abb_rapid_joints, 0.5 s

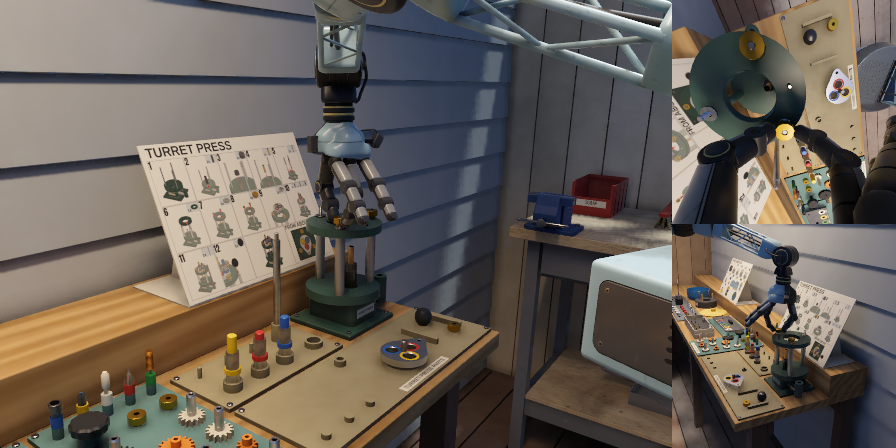R joints -35 68 -63 73 59 75 150, 865 63 238, -5 0 -100, -100 -4 5, 21, tips 0 -22 176, 30 126 155, 0 22 179, -30 126 155. Torso joints 696. Camera -99 603 488, 85 -47 -24, -48 -88 2
MoveAbsJ [-35.1,68.3,-62.7,73.5,58.7,74.9,149.6], vmax, fine, tool0;
g_MoveTo 21.0;
Set_thumb [0.0,-22.3,175.9];
Set_index [30.3,126.3,155.2];
Set_middle [0.0,22.1,178.8];
Set_ring [-30.3,126.3,155.2];
Set_torso [695.8];

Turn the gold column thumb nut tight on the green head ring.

MoveAbsJ [-35.5,69.0,-64.2,73.9,60.7,75.7,159.7], vmax, fine, tool0;
g_MoveTo 6.5;
Set_thumb [0.0,-11.2,172.3];
Set_middle [0.0,13.1,176.7];
Set_ring [-30.3,126.3,155.1];
